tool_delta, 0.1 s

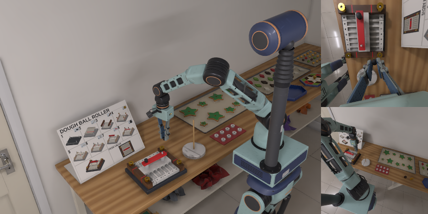R -45 1047 1426, -1 100 0, -77 -1 64, 16. Base. Camera 1210, -3 52 85, 100 6 0

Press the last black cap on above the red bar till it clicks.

R535481502501501499491 B500500500
